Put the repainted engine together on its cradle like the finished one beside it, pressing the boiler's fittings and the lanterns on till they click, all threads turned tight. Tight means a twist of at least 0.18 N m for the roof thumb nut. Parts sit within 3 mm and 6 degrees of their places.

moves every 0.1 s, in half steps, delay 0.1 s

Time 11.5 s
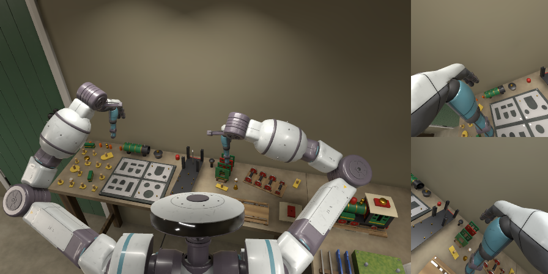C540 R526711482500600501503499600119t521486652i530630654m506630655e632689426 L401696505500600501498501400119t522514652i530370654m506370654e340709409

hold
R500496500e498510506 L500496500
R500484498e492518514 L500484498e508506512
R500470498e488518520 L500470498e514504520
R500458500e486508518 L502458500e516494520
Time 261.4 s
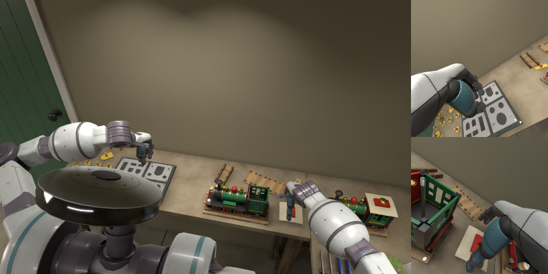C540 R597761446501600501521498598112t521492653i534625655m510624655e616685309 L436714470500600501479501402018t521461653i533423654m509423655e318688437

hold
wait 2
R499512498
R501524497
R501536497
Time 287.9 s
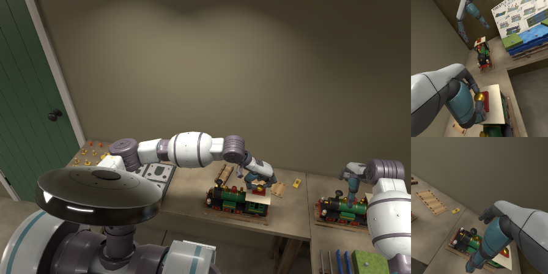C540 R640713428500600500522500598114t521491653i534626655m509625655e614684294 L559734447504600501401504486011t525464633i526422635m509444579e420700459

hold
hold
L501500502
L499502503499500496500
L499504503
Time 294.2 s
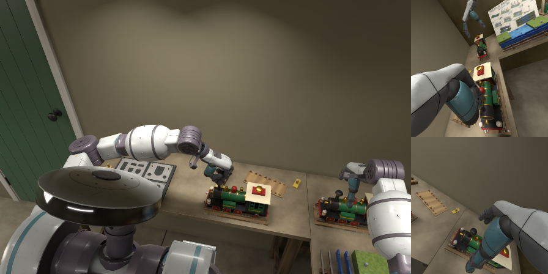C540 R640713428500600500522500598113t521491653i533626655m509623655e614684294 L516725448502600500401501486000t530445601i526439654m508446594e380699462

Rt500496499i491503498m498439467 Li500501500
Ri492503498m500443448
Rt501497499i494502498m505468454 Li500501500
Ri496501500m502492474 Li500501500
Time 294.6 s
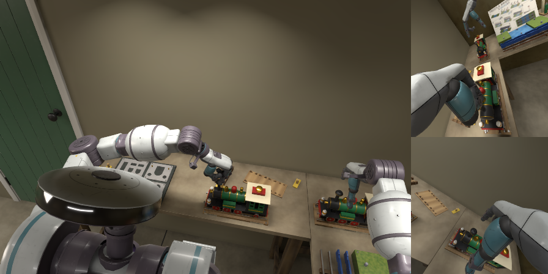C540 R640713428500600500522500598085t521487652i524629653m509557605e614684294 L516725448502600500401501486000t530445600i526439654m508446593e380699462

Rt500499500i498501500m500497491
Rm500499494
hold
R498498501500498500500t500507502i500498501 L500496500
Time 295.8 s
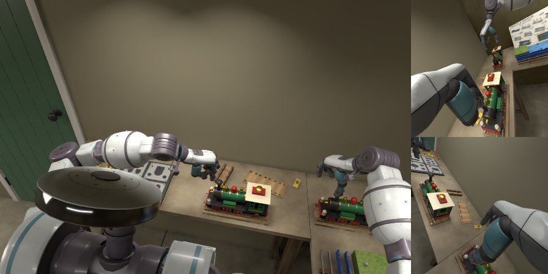C540 R618708432501600501452500588049t522512652i522608655m509555593e616678304 L505718445530595504411530465000t530445600i526440654m508446593e357709454

R434500518499424503500t502511482i500490490 L494632524e457590454
R439502514499424503500t502507485i502490485 L500628513e473576461
R437500513499424503500t501507492i503491485e502458574 L501602504e484558470
R437502513498424501500t500507497i502491490e500456579 L498574501e490542478
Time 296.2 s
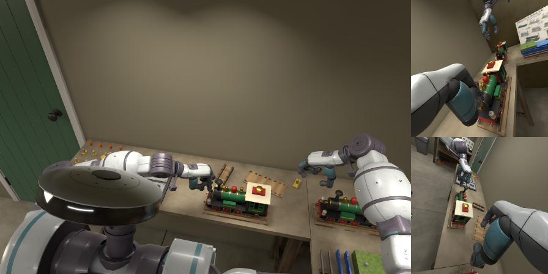C540 R605709436501600501414500551029t524524634i524594639m509555593e617672317 L504743449534594504414533462000t530445600i526440654m508446593e351725446

R437498513498424501500i502491496 L498540501e493522488
R437502515498424501500t500501500i501497499 L498522501e495512493
R439500514498424501500t500498500i500497500 Le499504496
R439502514497426499500t500501500i500498500
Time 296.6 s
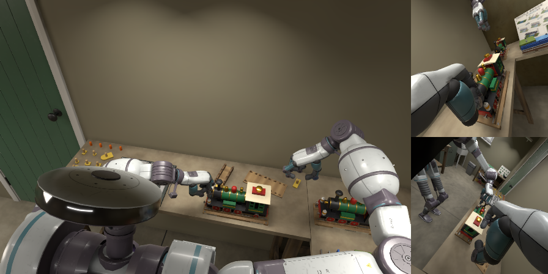C540 R592708439500600502400500500022t524528633i525587635m509555593e616664333 L504748449534594504414533462000t530445600i526440654m508446593e350728444

R438502512497426499500t500499500i500499500
R437506513497424499500t500504499i500497499m500500498
R435508514498424501500t500501500i500499500m500499500e477476588
R434512516498424501500i500499500e474474585 L500500500
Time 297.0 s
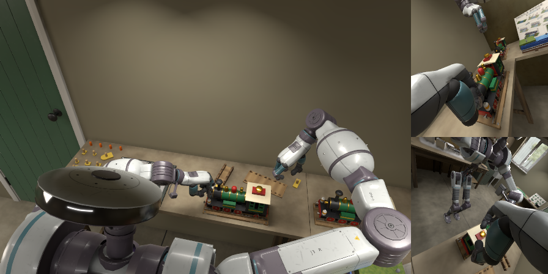C540 R579709441500600502414501449018t524530633i526584635m509555592e612659350 L504748449534594504414533462000t530445600i526440654m508446593e350728445

R435516516497426499500t501504499i501496499m500500498e473480581
R435522514499428498500t500500501i500501500m500501500e472488579
R440534512499432498500t500501500m500500501e474494567
R449540511500436500500e476498560
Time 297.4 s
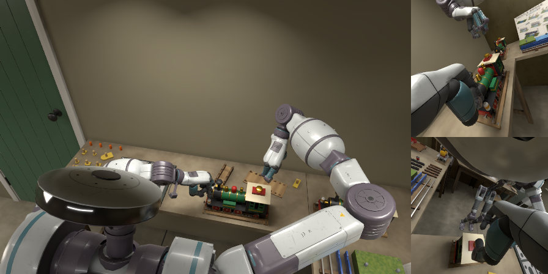C540 R566714444500600501450501413017t524532633i526584635m509555592e607656366 L504748449534594504414533462000t530445600i526440654m508446593e350728445

R460548508498442501500e479502551
R471552507500448500500e479494542
R482552504499458498500e482490532
R490544502500466500500e487490522
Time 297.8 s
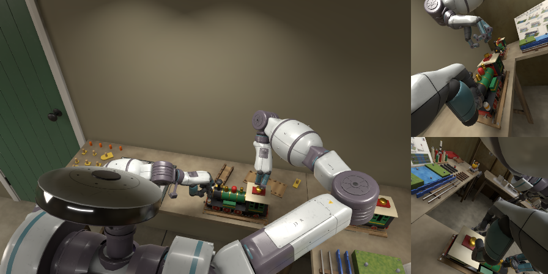C540 R559724446500600501486501401017t524532633i526585635m509554593e603655375 L504748449534594504414533462000t530445600i526440654m508446593e350728445

R496532500500478500500
R498516501
hold
R502502499500500500500
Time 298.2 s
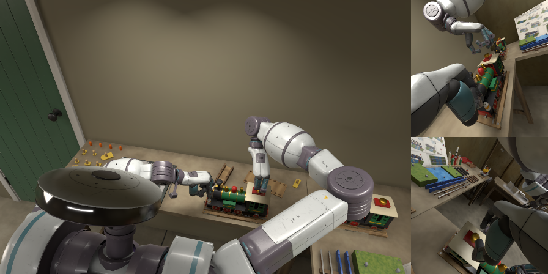C540 R559729446500600501496501400017t524532633i526585635m509554593e602656377 L504748449534594504414533462000t530445600i526440654m508446593e350728445

hold
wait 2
R499510498
R499522498502498499500
R500532500
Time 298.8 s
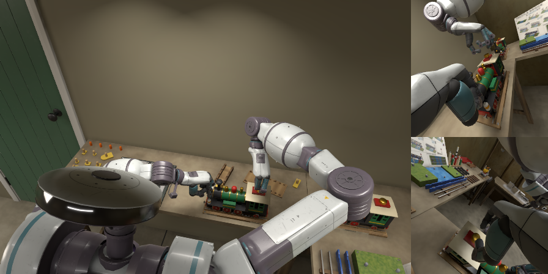C540 R559730446500600501496501400017t524532633i526585635m509554593e602657377 L504748449534594504414533462000t530445600i526440654m508446593e350728445

R501532502
R501528502
R500520500
R499510498
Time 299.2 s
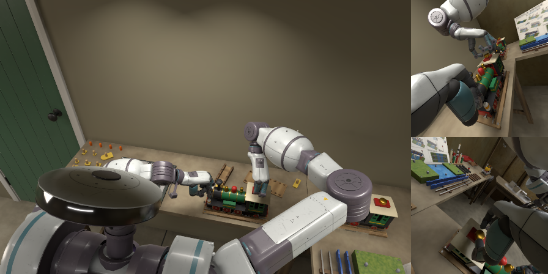C540 R559736446500600501497501400017t524532633i526585635m509554593e602659377 L504748449534594504414533462000t530445600i526440654m508446593e350728445

hold
R500500500
Rt500501500i500499500
Rt500505500i500496500
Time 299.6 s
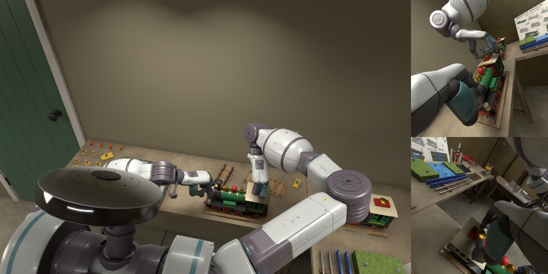C540 R559737446500600501497501400017t524532633i526585635m509554593e602660377 L504748449534594504414533462000t530445600i526440654m508446593e350728445

hold
Ri501496500
Rt500497500i501496500
Rt500499500i500499500m500500499
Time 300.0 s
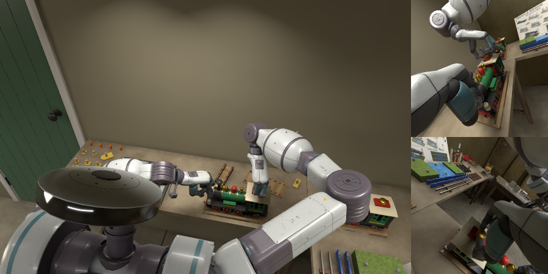C540 R559737446500600501497501400012t524535633i526580635m509554593e602660377 L504748449534594504414533462000t530445600i526440654m508446593e350728445

Rt500505498i500495498m500500497
Rt501510496i501491495m500499496
Rt501511496i502490495m500500496
Rt501512496i502489496m500500496
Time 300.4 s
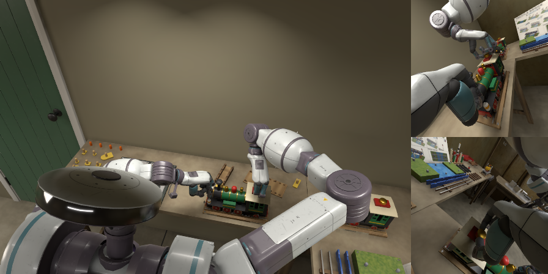C540 R559737446500600501497501400010t524536632i526579634m509554589e602660377 L504748449534594504414533462000t530445600i526440654m508446593e350728445

Rm500500496
Rm500500496
Rm500500496
Ri502488495m500500496
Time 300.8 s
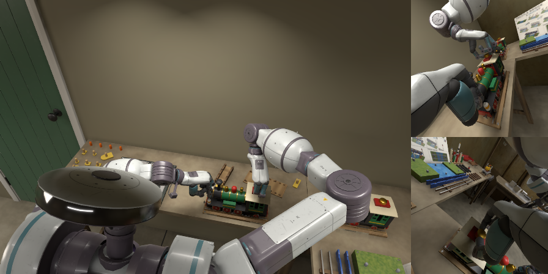C540 R559737446500600501497501400009t524536633i526579635m509554584e602660377 L504748449534594504414533462000t530445600i526440654m508446593e350728445

R500504500 L500506500
R500508500m500501497 L499510498
R500510500e497494503 L499512498
Re497494503 L500510500
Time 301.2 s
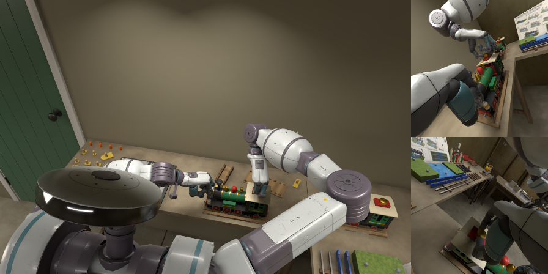C540 R559737446500600501497501400010t524536633i526578635m509555580e602659377 L504750448534594504414533462000t530445600i526440654m508446593e350729444

Rm500501498 L501512502
L501514502
L503514501e496504495
L501518502e495504493
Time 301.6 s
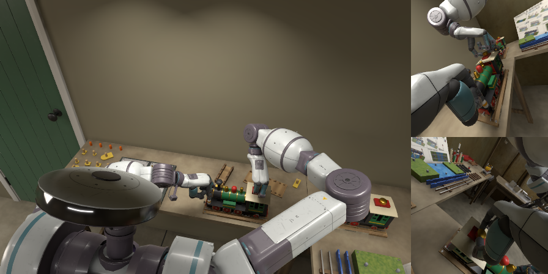C540 R559737446500600501497501400010t524536633i526578634m509556578e602658377 L504752448534594504414533462000t530445600i526440654m508446593e350731443

L501522502500500500500e497508493
L500526500e497512493
L501526502e498512494
Le500510496
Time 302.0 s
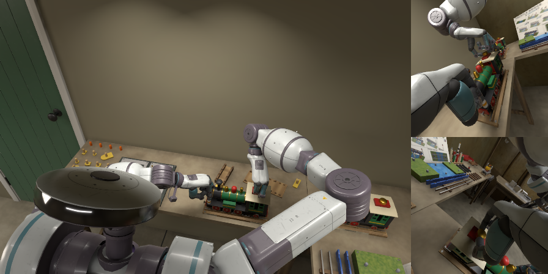C540 R559737446500600502497502400010t524536633i526578635m509556578e602658378 L504752448535593505414535462000t530445600i526440654m508446593e349731443

Li500501500
L503524501
L503522501
L503514501
L503506501i500502499
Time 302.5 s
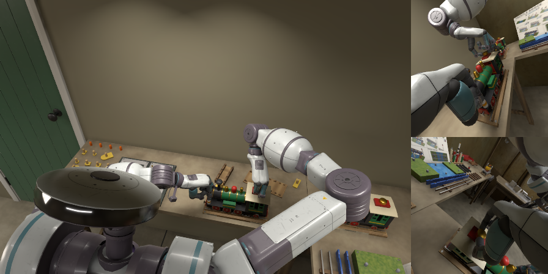C540 R559737446500600501497501400010t524536633i526578635m509556578e602658378 L504752448535593505414534462000t530445600i526440654m508446593e349731443

L503494501
L501482497500498500500
L496468478500494500500i500499500
L490462457500490500500i500499501e506496504
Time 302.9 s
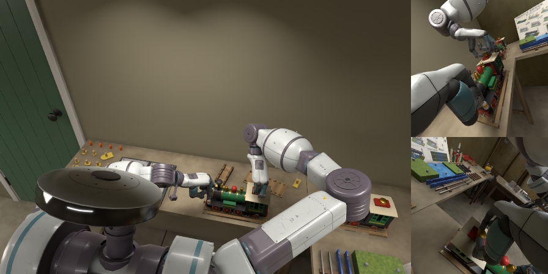C540 R559737446500600501497501400010t524536632i526579635m509556578e602658377 L504749447535594505415534461000t530445599i526441653m508446593e350731443

L487472438501486502500
L489486442501482502500
L502496506500480500500
L518500581500484500500i500501500
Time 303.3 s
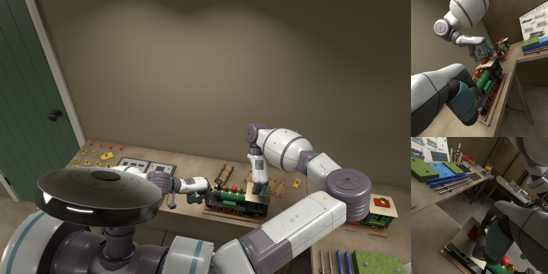C540 R559737446500600502497502400010t524536633i526578635m509556578e602658378 L502744439534593509420534451000t530445599i526440654m508446593e353734443

L526506625498490501500e515478516
L527514622e511474517
L519522595i500501500
L513532562
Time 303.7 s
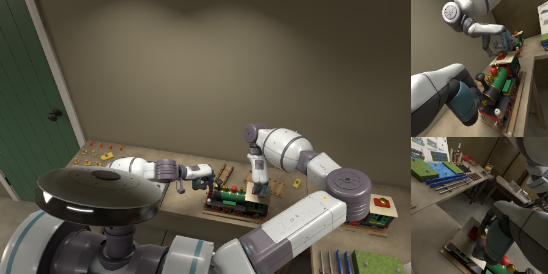C540 R559737446500600501497501400010t524536632i526579635m509556578e602658377 L507747462533594510422533447000t530445600i526440654m508446593e356730446

L505526530
L502518512
L501512502i500501500
L500514500
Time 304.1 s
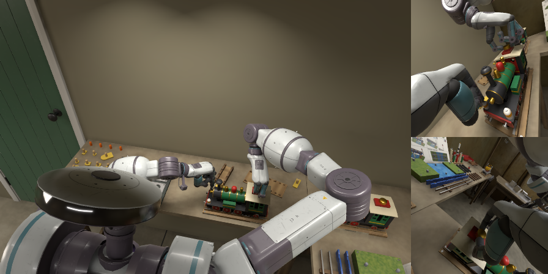C540 R559737446500600501497501400010t524536632i526579635m509556578e602658377 L507751465533594510422534447000t530445600i526440654m508446593e356732445

L500514500i500501500
L501514502
L501516502
L501520502
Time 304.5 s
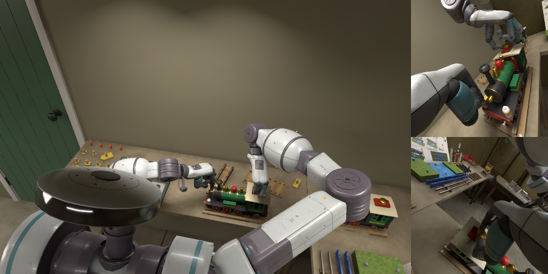C540 R559737446500600502497502400010t524536632i526578635m509556578e602658378 L507752465534593510422534447000t530445600i526440654m508446593e356733444

L501524502
L501528502
Li500502499
hold
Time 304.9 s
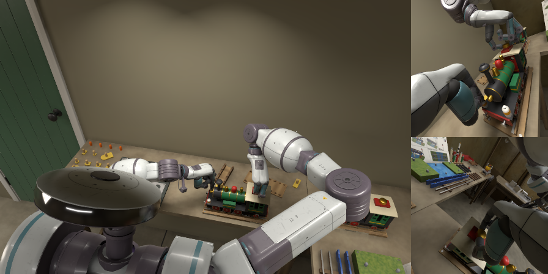C540 R559737446500600502497502400010t524536633i526578635m509556578e602658378 L507752465535593511422535448000t530445600i526440654m508446593e355733444

Li500501500
L501526502i500499501
L501524502
L501516502i500502499
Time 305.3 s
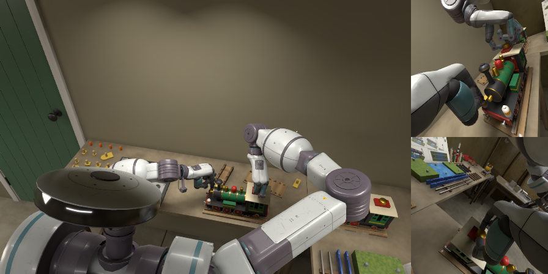C540 R559737446500600502497502400010t524536633i526578635m509556578e602658378 L507752465535593511422535448000t530445600i526439654m508446593e355733444

L503506503
L503496503e503488507
L503480501
L501454502
